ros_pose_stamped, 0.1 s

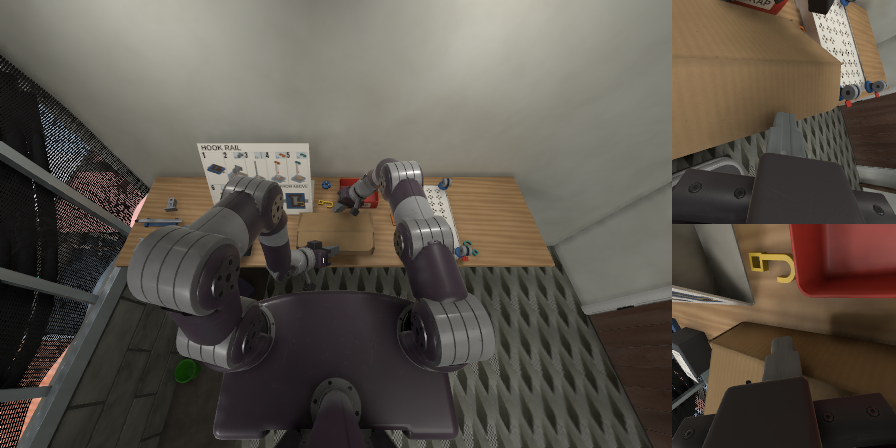R 554 0 71, -1 58 -81, 0 -81 -58, 0. L 344 4 148, 48 -65 -59, -42 -76 50, 0. Base. Head 0 60. Camera 9 0 906, 50 0 -87, 0 -100 0
right_pose: {position: {x: 0.5539, y: 0.0004, z: 0.0710}, orientation: {x: -0.952, y: -0.004, z: 0.005, w: 0.307}}
right_gripper: {position: 0.0000}
left_pose: {position: {x: 0.3436, y: 0.0039, z: 0.1477}, orientation: {x: 0.884, y: -0.121, z: 0.316, w: 0.324}}
left_gripper: {position: 0.0000}
base: {forward: 0.0000, left: 0.0000, turn_left: 0.000}
head: {pan: 0.001, tilt: 1.048}

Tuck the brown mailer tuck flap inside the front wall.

right_pose: {position: {x: 0.5534, y: 0.0004, z: 0.0704}, orientation: {x: -0.952, y: -0.004, z: 0.006, w: 0.307}}
right_gripper: {position: 0.0001}
left_pose: {position: {x: 0.3564, y: 0.0049, z: 0.1301}, orientation: {x: 0.883, y: -0.120, z: 0.317, w: 0.323}}
